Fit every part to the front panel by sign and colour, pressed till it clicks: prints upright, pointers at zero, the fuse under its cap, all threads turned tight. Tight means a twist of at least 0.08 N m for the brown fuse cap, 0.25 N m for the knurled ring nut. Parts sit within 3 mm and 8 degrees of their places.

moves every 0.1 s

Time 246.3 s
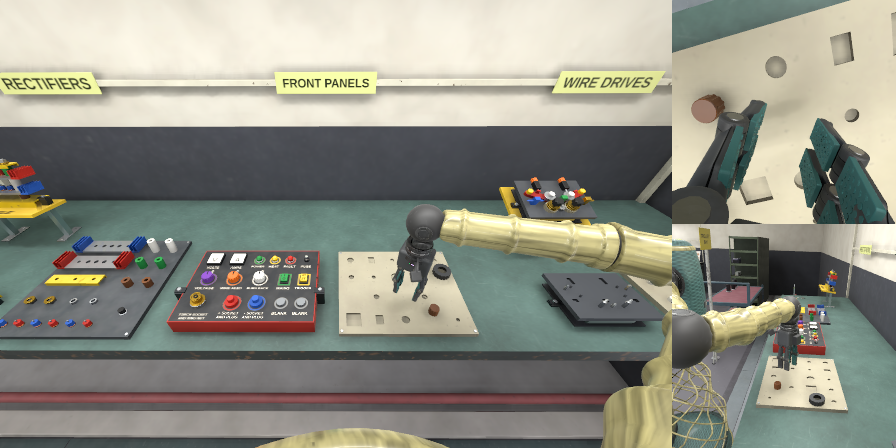C537 R554649370500600500413499549043e662580321 E488538

R540506482499483499500
R535504486500484499500
R524507490500488499500
R514508495500493500500
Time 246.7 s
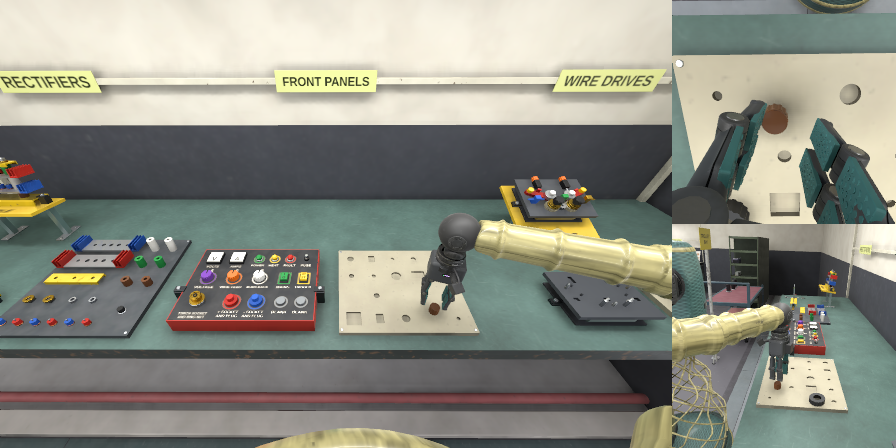C537 R569650363500600500404500528043e672580304 E488538

R505506499
hold
R499501501
hold
hold
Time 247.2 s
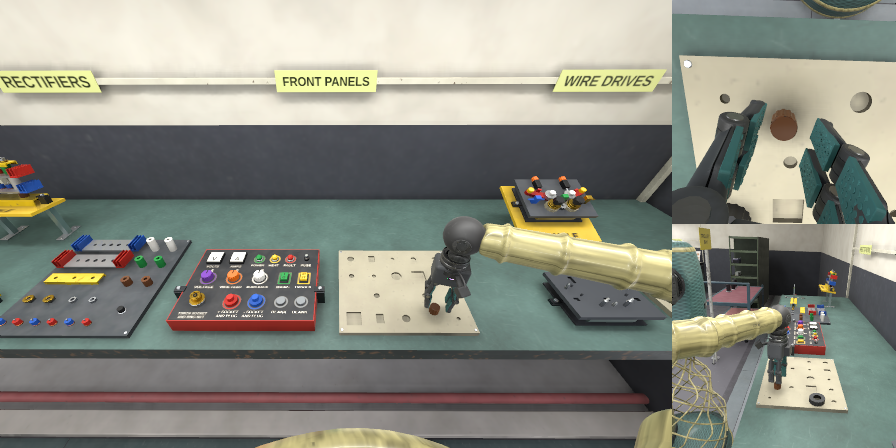C537 R571652362500600500403500525043e673580302 E488538

hold
R499501501
hold
R499501501
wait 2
R499508501
R499515501
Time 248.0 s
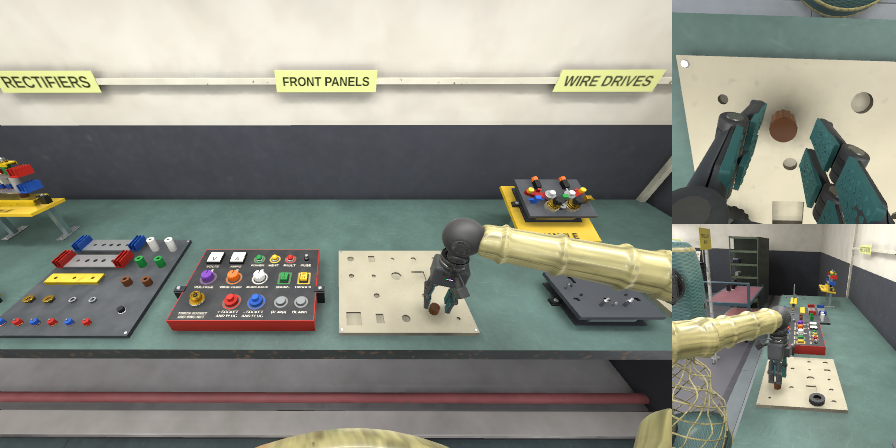C537 R571653362500600500403500525043e673580302 E488538

R499518501
R500517501
R499513501
R499509500
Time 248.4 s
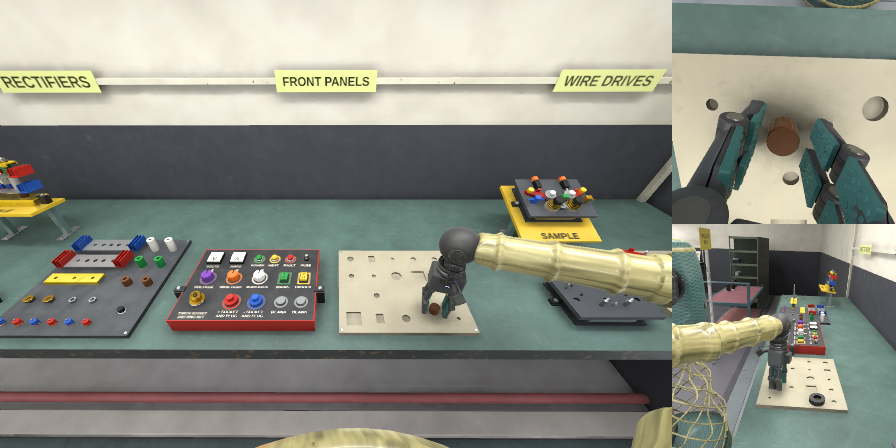C537 R571659362500600500403500525043e672581304 E488538

hold
hold
R499501501500500499460
R499501501500500499460
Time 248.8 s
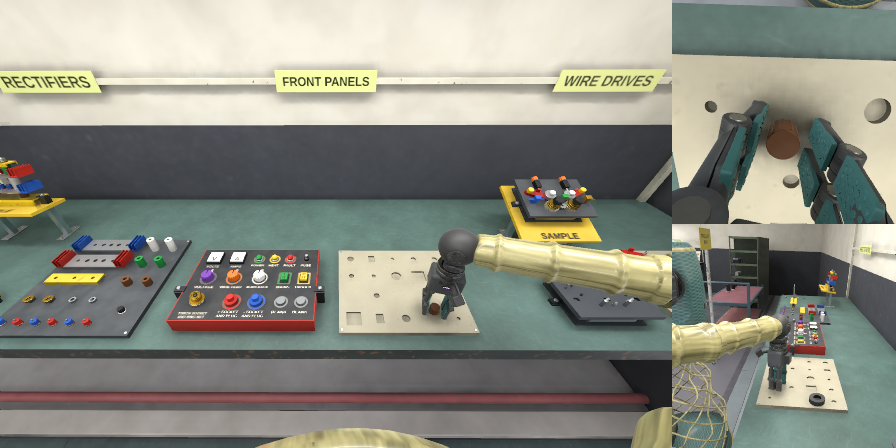C537 R571660362500600500403500525032e672581304 E488538

R500502501499500500460
R500502501
hold
hold
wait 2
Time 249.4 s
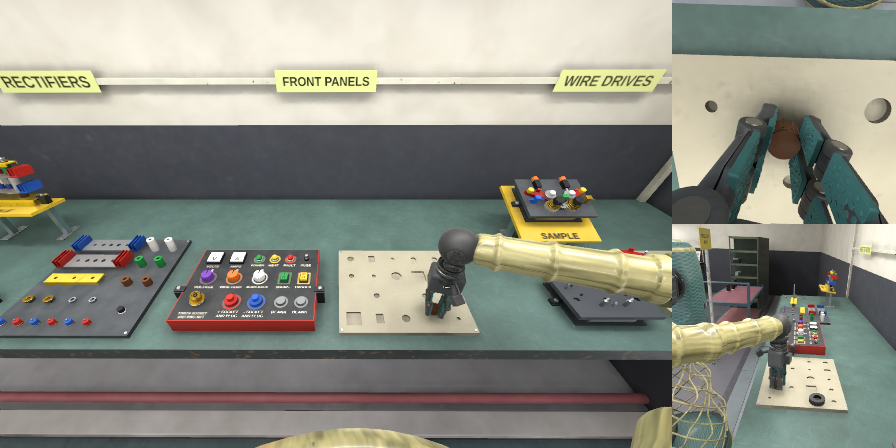C537 R571660362500600500403500525023e672581304 E488538

R497495502
R493488504500499500500
R481486509500495500500
R469488515500490500500
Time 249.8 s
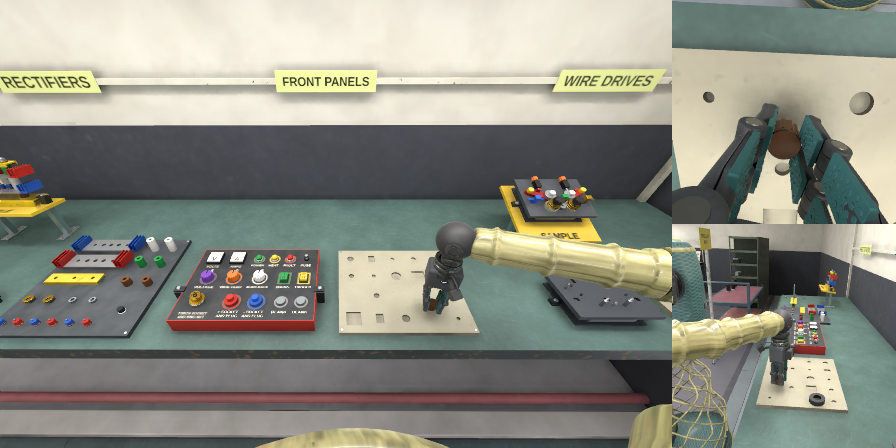C537 R567655364500600500403500522023e670580308 E488538

R458490520500486500500e478500540
R452492523500483500500e472502545
R450493524500482500500e468500546
R450493524500482500500e466497544
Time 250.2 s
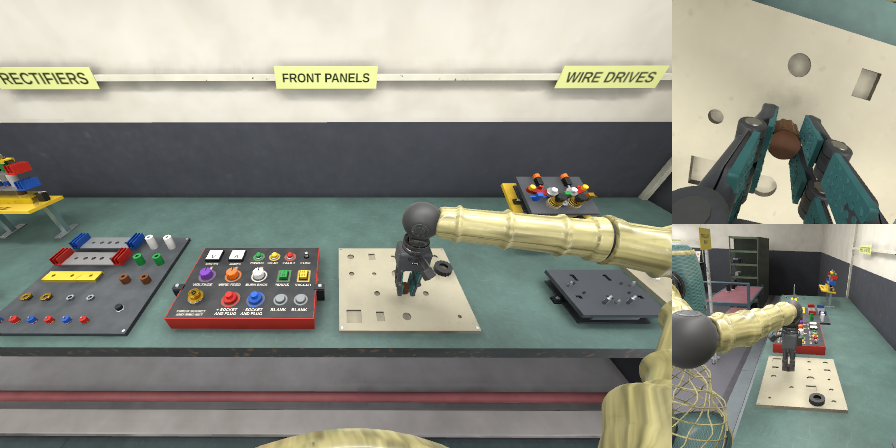C537 R547647373500600500400500498023e656576329 E488538

R450494523500481500500e465497541
R450494523500481500500e463496539
R450495524501482501500e462496537
R450495524501482501500e461496534
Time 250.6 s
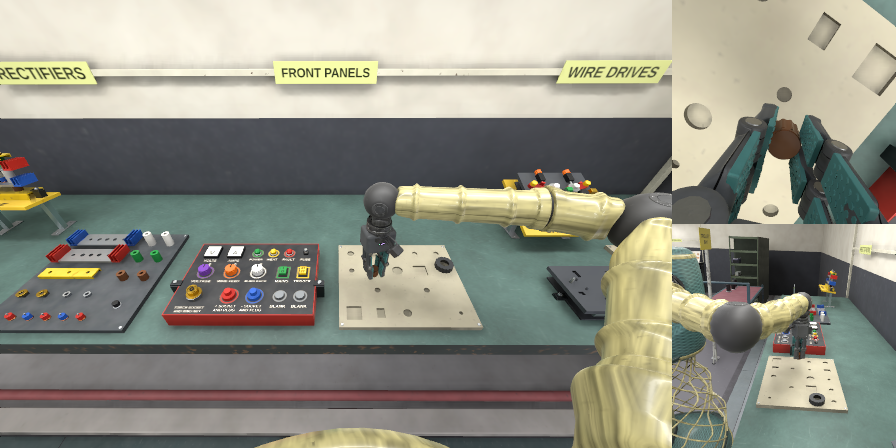C537 R525642383501600499405500470023e638574348 E488538

R450495523501482501500e460495532
R450497523501482500500e459497529
R451496524501482500500e458497527
R451495524500482500500e458496524
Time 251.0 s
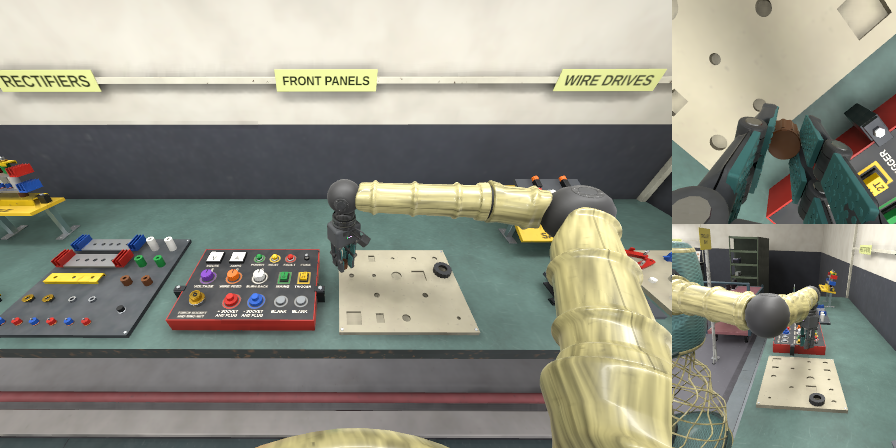C537 R503645393501600500417500445023e618578362 E488538

R450494524500481501500e456494522
R451496523501481501500e457496520
R457496522501482500500e462496516
R465500518501483500500e468496512
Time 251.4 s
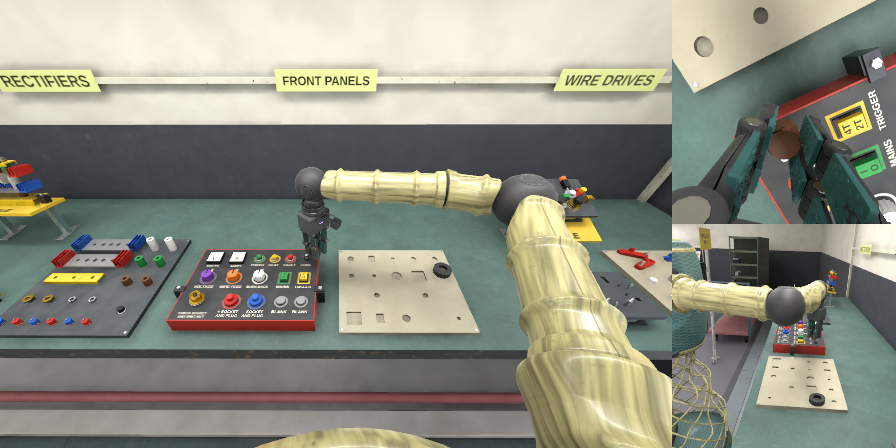C537 R482643402501600499436500423023e597578372 E488538

R476508511501487501500e481501506
R488511507500492501500e492503502
R496508504
hold
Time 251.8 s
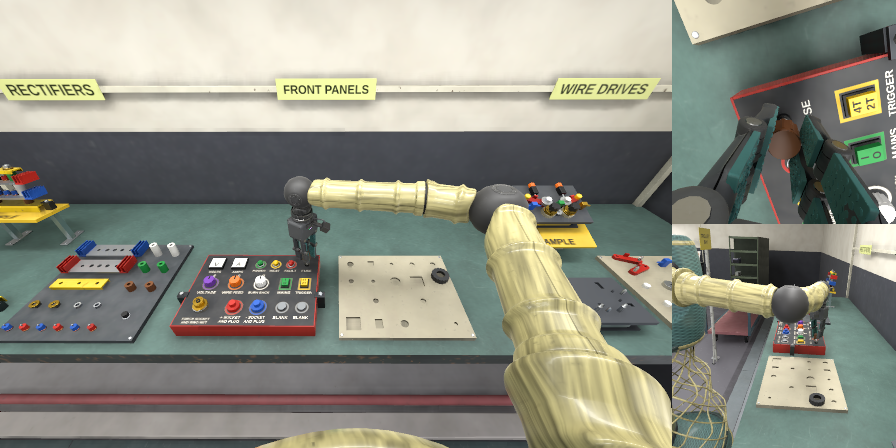C537 R475651405500600499447499415023e590585374 E488538

hold
hold
R501503501
R502506501
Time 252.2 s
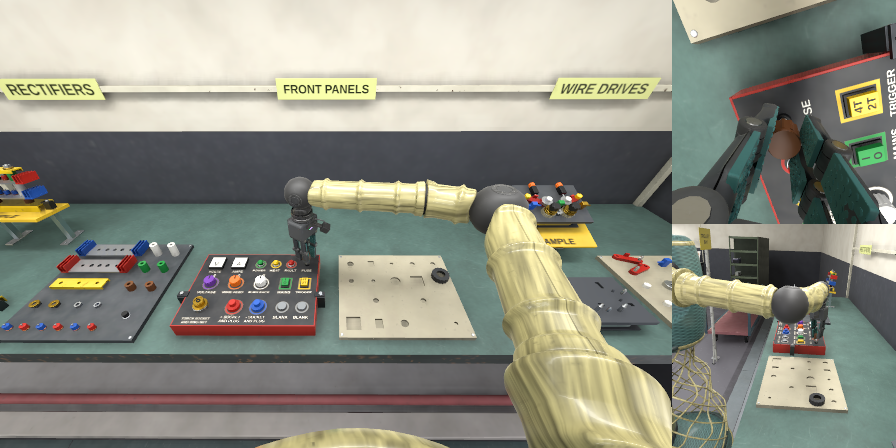C537 R475651405500600500447500415023e590585374 E488538

R501510501
R500512501
R499512501
R499511501
